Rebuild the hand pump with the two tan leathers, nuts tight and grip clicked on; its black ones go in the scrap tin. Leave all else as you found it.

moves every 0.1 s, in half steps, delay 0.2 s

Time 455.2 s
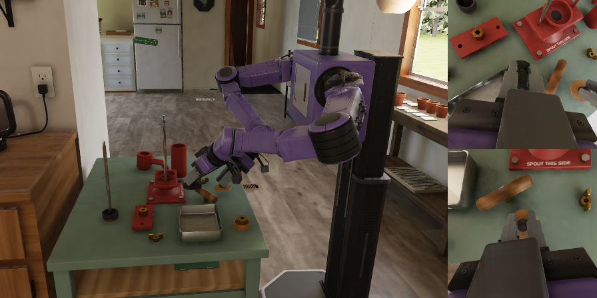C520 R500643565434571476466500594018e506568648 L477628530443571540557500582018e560563448

L503596473500510500500
L502580488500506500500
L502562494
L501538498
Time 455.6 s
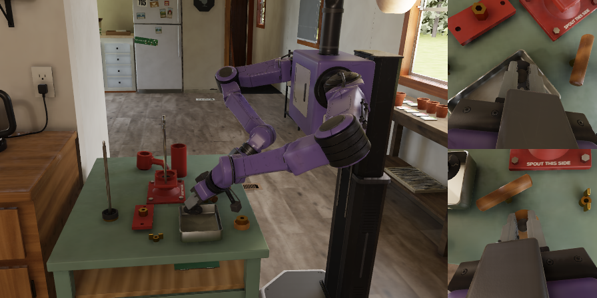C520 R500643565434571476466500594018e506568648 L478643522446571545564500577018e564564447

hold
hold
hold
hold
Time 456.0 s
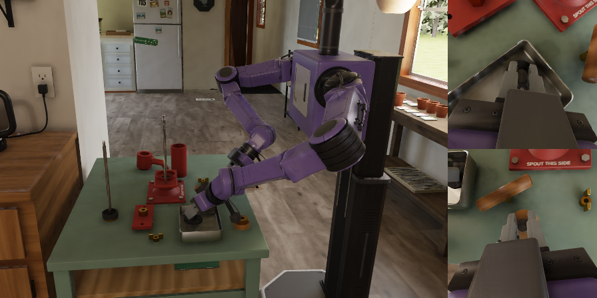C520 R500643565434571476466500594018e506568648 L478649522446571546565500576018e561567448

R484478509500504500500 L500500500500500500518
R464456519500508500500
R433434528500512500500e500454542
R406424529500514500500e502446543 L503496499
R383424521500516500500e502446537 L514482490
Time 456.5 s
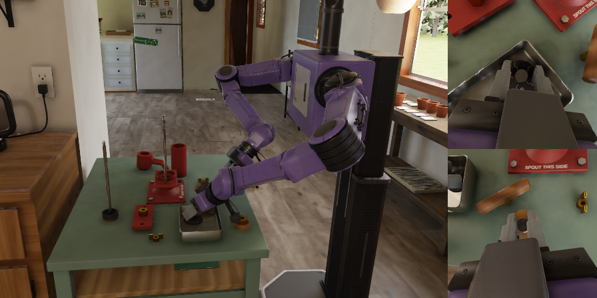C520 R498640566433571477468500595018e506566649 L478649522446571546565500576036e561567448

R370432515500516500500e502454520 L527464477
R363442506500516500500e499462508 L537446466
R360456503500516500500e497474495 L537436460500496500500
R363478498500516500500e495490477 L509440467500488500500
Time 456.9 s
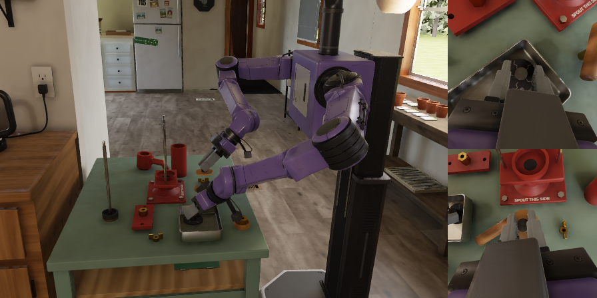C520 R481629570432571483476500597018e506558655 L480647520446571546565500576036e564565447

R373504495500514500500 L473450480500476500500
R401530494 L433466498500466500500
R432544496 L403478507500458500528
R463538498500502500500 L385488516500454500500e409534530
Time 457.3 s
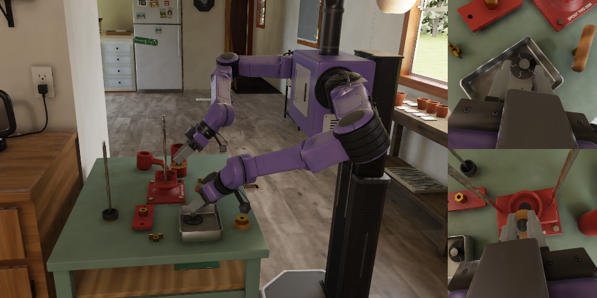C520 R460625569431572489485500599018e506555653 L483638515444571543560500580036e572561445

R485524499 L379494520499452502500e402544541
L378498524499450502500
L376504523499450502500
L376508523499450502500
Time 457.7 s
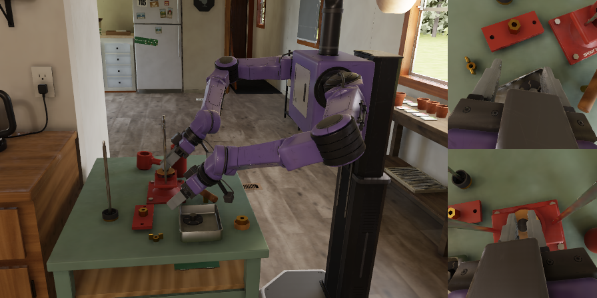C520 R450630569431572491487500599018e505558649 L466635516436571528540500591064e559565448

L375514525499452502500
L379522526500452500500
L385528527500454500500e410544604
L403528524500460500500
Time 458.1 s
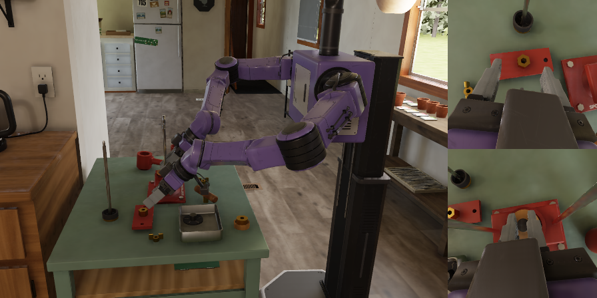C520 R451631568431572491487500599018e505558649 L446637519430571510514500599064e543572459

L425526521500468500500
L453518514499480502500
hold
hold
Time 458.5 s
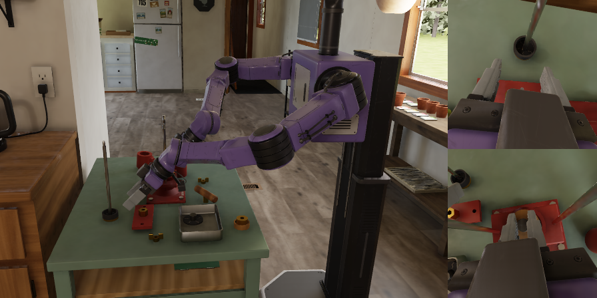C520 R451631568431572491487500599018e505558649 L430641523430571494492500600064e529577474

L500502500500498500500
L500500500
hold
R500500500
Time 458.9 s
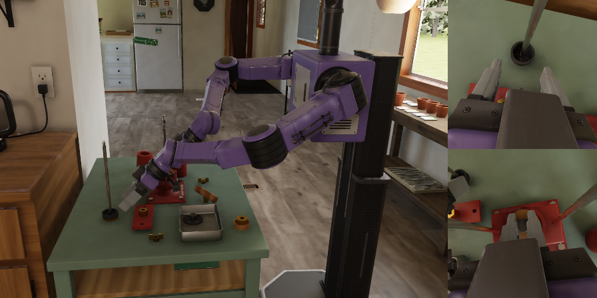C520 R451631568431572491487500599018e505558649 L427642524430571491487500599064e527579478

R500504500
R500508500
R500512500497500501500
R500514500
R500516500
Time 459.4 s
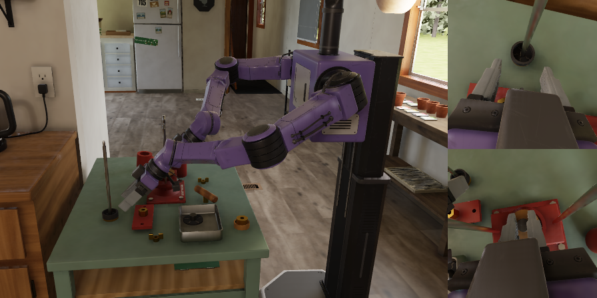C520 R451631568431572491487500599018e505559649 L427642524430571490487500599064e527579478

R500516500
R500514500
R502512501e501512498
Re501510503
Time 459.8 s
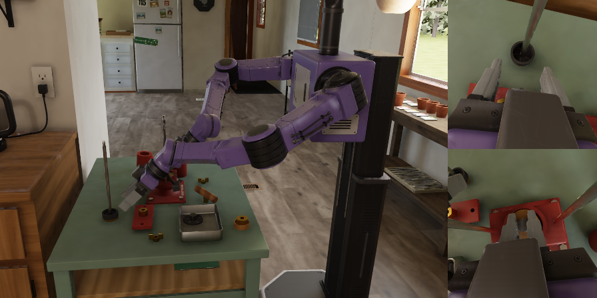C520 R450634568430571490487501599018e505560648 L427642524430571490487500599064e527579478

hold
R500500500
R500500500
hold
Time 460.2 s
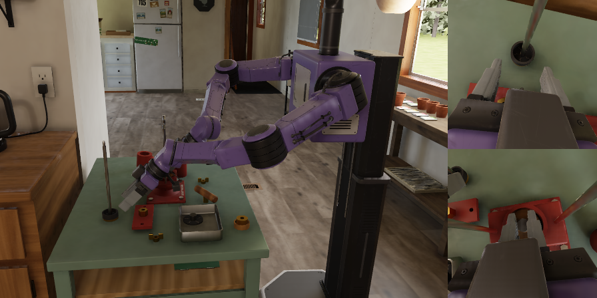C520 R451635568430571490487501599018e505561648 L427642524430571490487500599064e527579478

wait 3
R500500500500500500520 L484510499
L468520495
L453528495
R504496501 L447532495
